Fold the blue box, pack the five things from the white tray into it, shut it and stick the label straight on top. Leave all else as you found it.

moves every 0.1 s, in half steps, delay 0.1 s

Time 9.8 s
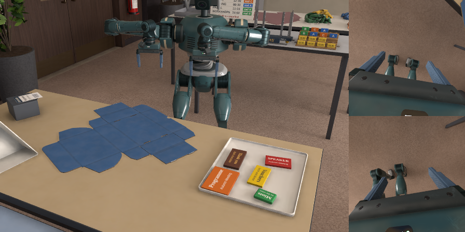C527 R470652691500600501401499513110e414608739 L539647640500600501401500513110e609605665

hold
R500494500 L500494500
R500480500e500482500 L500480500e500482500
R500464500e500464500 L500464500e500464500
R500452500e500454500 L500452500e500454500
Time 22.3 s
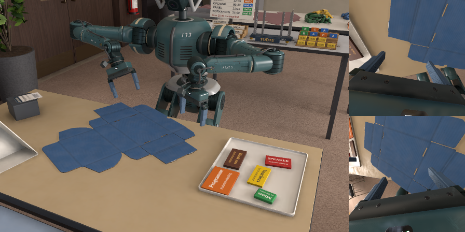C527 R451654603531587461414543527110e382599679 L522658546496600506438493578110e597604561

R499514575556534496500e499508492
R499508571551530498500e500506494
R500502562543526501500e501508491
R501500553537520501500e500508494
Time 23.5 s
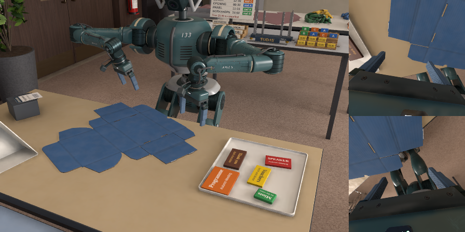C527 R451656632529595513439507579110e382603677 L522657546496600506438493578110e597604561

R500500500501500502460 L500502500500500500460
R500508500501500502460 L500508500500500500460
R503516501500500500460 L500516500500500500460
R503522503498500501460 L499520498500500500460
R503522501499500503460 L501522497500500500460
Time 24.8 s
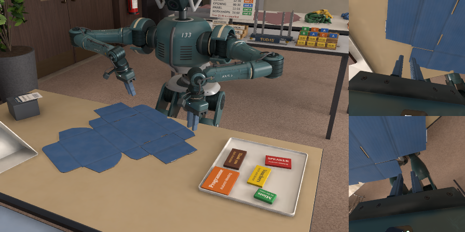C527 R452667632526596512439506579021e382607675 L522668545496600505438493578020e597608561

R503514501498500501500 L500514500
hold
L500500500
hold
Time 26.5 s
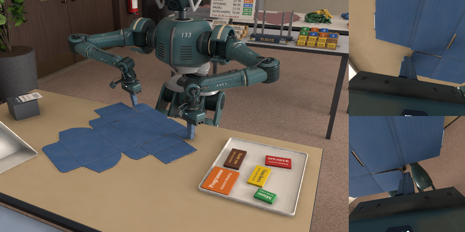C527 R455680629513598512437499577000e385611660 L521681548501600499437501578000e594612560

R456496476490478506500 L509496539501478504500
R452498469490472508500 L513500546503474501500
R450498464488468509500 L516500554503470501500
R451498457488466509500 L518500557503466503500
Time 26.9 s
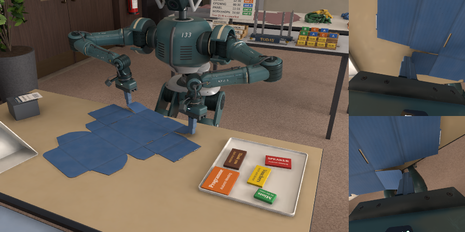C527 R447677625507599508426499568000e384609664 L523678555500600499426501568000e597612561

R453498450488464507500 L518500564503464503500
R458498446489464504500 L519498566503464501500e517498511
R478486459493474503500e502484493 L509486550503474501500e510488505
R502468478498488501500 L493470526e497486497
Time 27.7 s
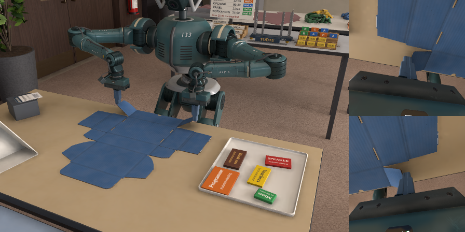C527 R438670612499600500410499543000e384603663 L526671571500600499410501543000e600609563

R464532518497500493500 L535530484503498507500
R480556510493498488500 L518554491505500513500
R496556501494500490500 L503556497504500511500
R504540499 L496538501
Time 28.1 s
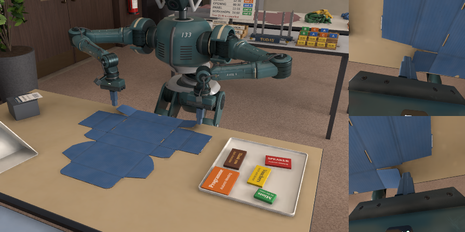C527 R433675615504600498409505542000e383607672 L531677569495600502410495542000e608611568

R510520494 L489518504
R514506492 L486506508
R516486492 L481490507
R513472495 L484476508
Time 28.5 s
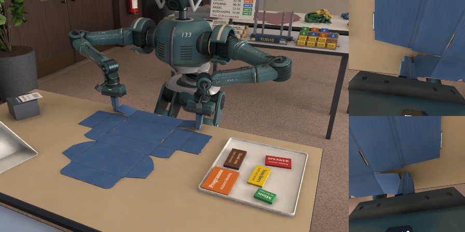C527 R435681614506600497410507543000e383609670 L530682569493600502410493542000e607613567

R517462494 L484462508
R522462491 L478460510
R527464487e506478472 L473462513
R533466485 L467466515e464486479
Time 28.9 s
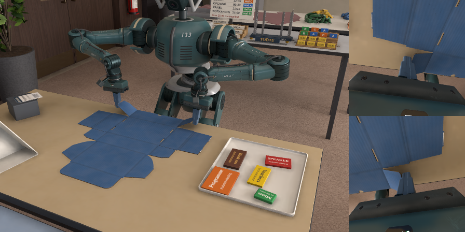C527 R438674612506600497410507543000e383607667 L526675571493600502410493542000e604612565

R538472483 L460472518e458486475
R542480482 L455478522503500501500e449488474
R547486478 L453486522
R551492476 L449492524
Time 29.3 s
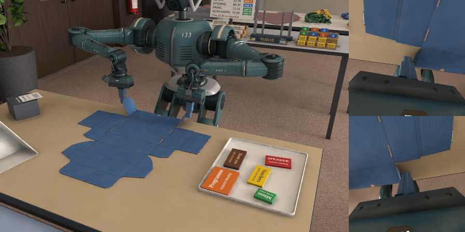C527 R445668609506600497410507542000e385603658 L518669575493600503410493542000e596609561

R551502476 L449500524
R550510479 L450508521
R546520480 L454520520
R542528482 L459528520
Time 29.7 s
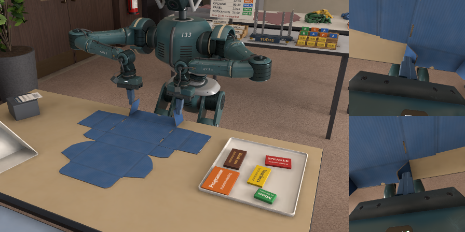C527 R455668604506600497410506543000e390603646 L509669579494600503410493542000e583610556

R535536484 L465536516
R527540487 L471540513
R520540490 L480540510
R512536493 L487534505
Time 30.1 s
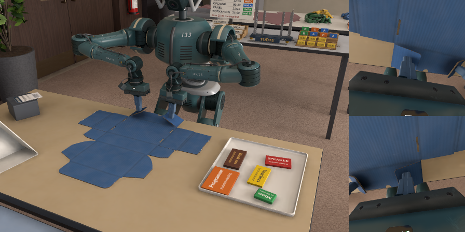C527 R463675600506600497410506543000e395607637 L501676583494600503410493542000e574614554

R506524498e504508494 L494524502
hold
R496490501 L504492499
R488464507 L513466495
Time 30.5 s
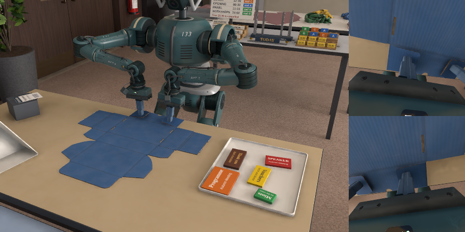C527 R465679600505600497410506543000e397609635 L499680584494600502410493542000e572616554

R467442515 L533442485
R447438525 L553438475
R431456531502500506500 L569456467498500494500e570462516
R419476535507500512500e468478566 L580478463495500487500
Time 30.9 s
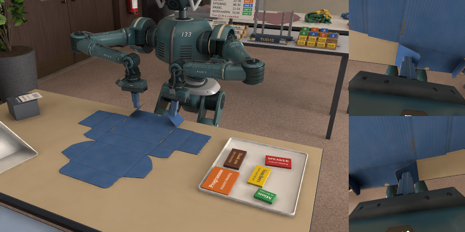C527 R458669603506600497410507543000e392604643 L506670581493600503410493542000e580611555

R406490530506500510500e469488576 L585492448496500489500
R393498518e469498591 L585498431498500494500
R387506503e475506587 L577506415499500496500
R385510486501500502500e483508568 L563510403
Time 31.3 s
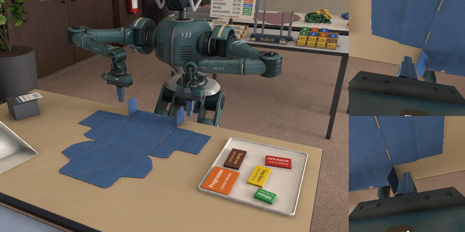C527 R439666609500600499410501543000e385602660 L523667570499600501409499542000e598607562

R387514475e493506543 L552514396
R391516467 L547516394
R391516463 L546516392
R396514463 L541516396497500499500
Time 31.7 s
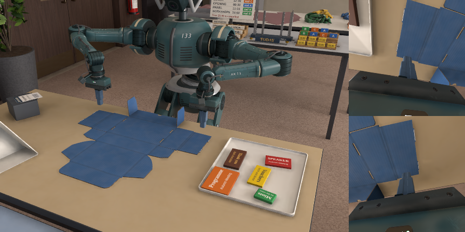C527 R415668604500600499409500543000e383603671 L535670548500600501409499542000e607608567

R428510474 L528512427
R470506490 L510504470
hold
R502500499500500500500
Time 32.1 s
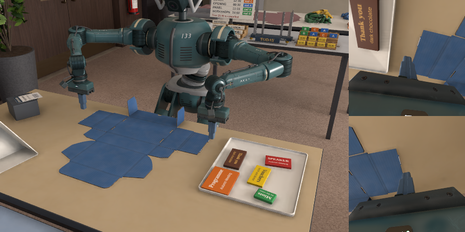C527 R400671599500600500409500543000e383604672 L541672533500600501409499542000e607609567

hold
hold
hold
hold
R500534506500502500500 L491536499500502500500e492504495
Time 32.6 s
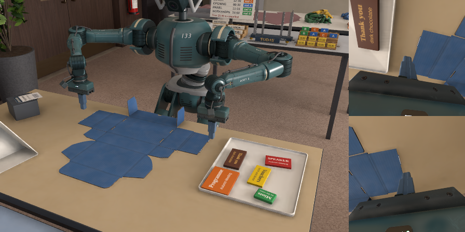C527 R400671599500600500409500543000e383604672 L541672533500600500409500542000e607609567

R498564511500504500500 L486568497500504500500e483516489
R500560511 L489564498e483516489
R501534504 L494536502
R506512498 L493514503
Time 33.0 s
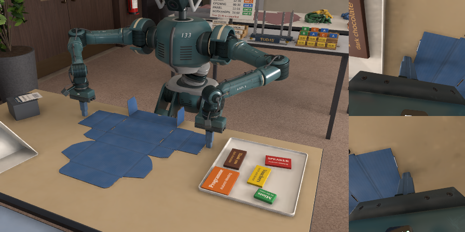C527 R400681601500600500410500544000e383607672 L539682533500600500410500544000e604611565

R510506494 L488514507
R515504490 L482514509
R518500491 L476510511
R514484492 L475494512
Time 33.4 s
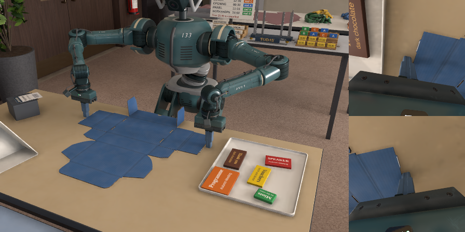C527 R402681600500600500410500544000e383608670 L538682533501600499410502544000e604611565

R507464495500500500500 L481474512
R512450493 L484454508
R522450491 L480450510
R527456487 L473454513
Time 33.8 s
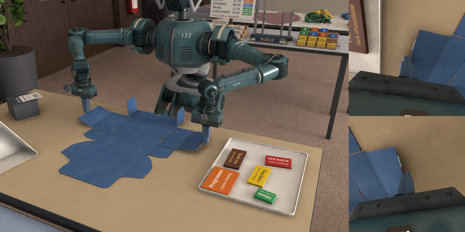C527 R403674599499600500410499545000e383606670 L535676535501600499410502544000e603610564

R529460487 L470458516
R532464483 L466464517
R532472483 L466472517
R530478484e506484476 L464476518
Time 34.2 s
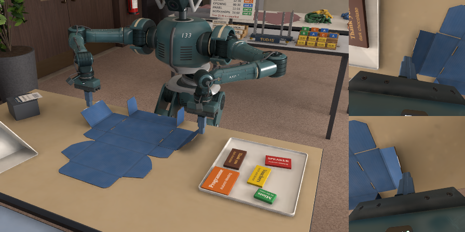C527 R408665597499600500410499544000e383603667 L530667537501600499410501544000e601608563

R524484489 L472484515
R491498504 L506500498
R456512515 L538514477
R449508485 L520508452
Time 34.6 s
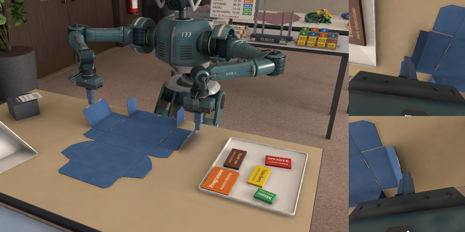C527 R409664596499600500410499544000e384601665 L529666538501600500410501544000e599606562

R461498442 L479496433
R477498417 L451498429
R488504413 L441504435
R499510415e530498422 L434510446e421500468
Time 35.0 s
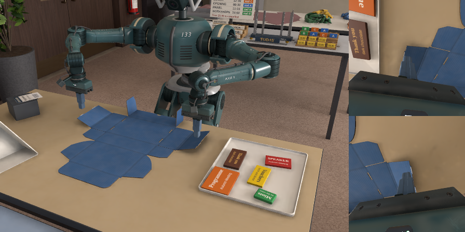C527 R401664584500600500410500544000e385602659 L524666524500600500410500544000e593607559

R511520417 L428520457
R527534432 L429536478
R537550451 L439550498
R526560473 L461558504
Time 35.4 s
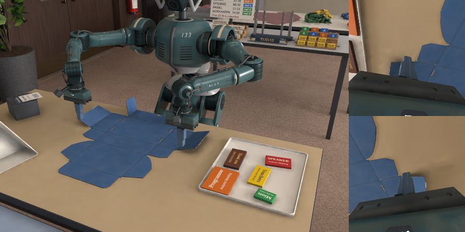C527 R405670568500600500410500544000e392604643 L510672517500600500410500544000e576609554

R510560492 L486558503
R504548499 L496548501501500502500
R502530499 L498530501
R506514498 L494512502
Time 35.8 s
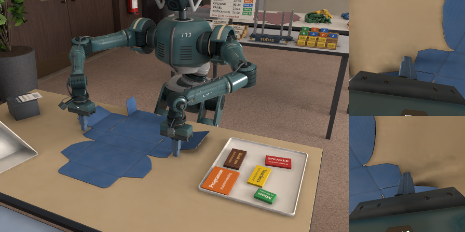C527 R407681566499600500410500544000e395610638 L506682518500600500410500544000e571615554

R510506494 L490514506
R516504492 L482512509
R518500491 L476510511
R514484492 L482494509
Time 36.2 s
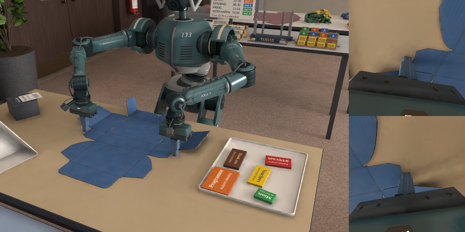C527 R409681565499600500410499544000e395610637 L505682518500600500410500544000e570615554

R509466495e501478497 L488476509e499480498
R514454492 L484458508e502474499
R519454493 L481452512
R524458489 L475456514
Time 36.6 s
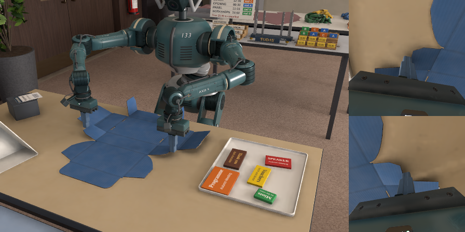C527 R410675565498600500410499544000e396607636 L503677519501600499410501544000e569612554

R522464490 L477464513
R496484501 L502484499
R470508516499500496500 L529510487
R468538517496500491500 L533538485503500507500
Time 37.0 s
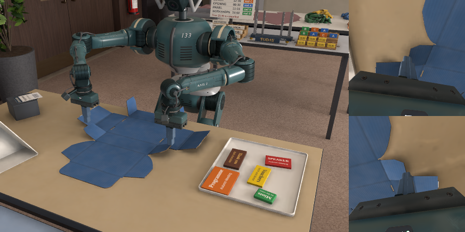C527 R411669564499600500410499544000e396604636 L502671520500600500410500544000e568609553

R486556508493500488500e488528518 L514556492505500513500
R497554499496500491500e497524508 L501552497504500511500
R505536496e503516497 L494534502
R511516496e505508492 L490516506
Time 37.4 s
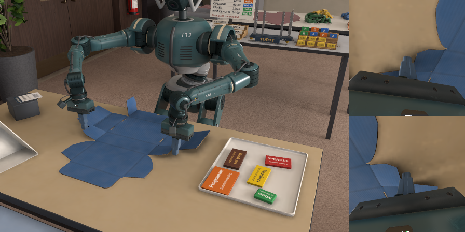C527 R408679565506600497410507544000e394609640 L505681518493600503410492544000e573615554

R515500494 L484502508
R514486492 L482490509
R512472493 L484474508
R518460491 L478462510
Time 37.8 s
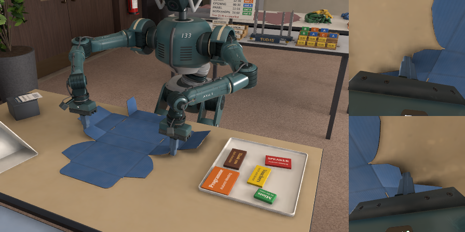C527 R410679564506600497411506544000e395610638 L503681519494600503410493544000e572615554

R525460488 L473460515e483476496
R531464486 L468462517
R537470484 L463468521
R541478480 L457478523
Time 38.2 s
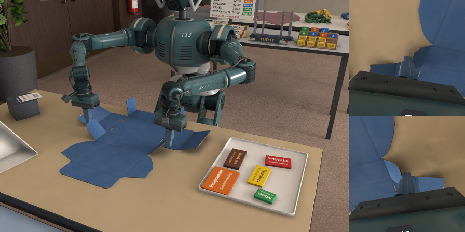C527 R415670562506600497410506544000e396606636 L499672521493600502410493543000e570611554

R547484478 L452486525
R549488477 L451488523
R551492476 L447490525
R551502476 L449500524
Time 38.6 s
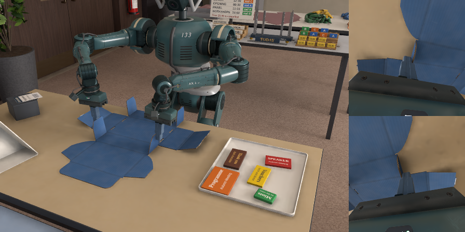C527 R425667557506600497410507544000e400605631 L489669527493600503410493544000e563610553

R547512478 L451510523
R543522479e527506475 L457522523
R538530481e524510478 L460530520
R532536483e523514481 L468538517502500499500
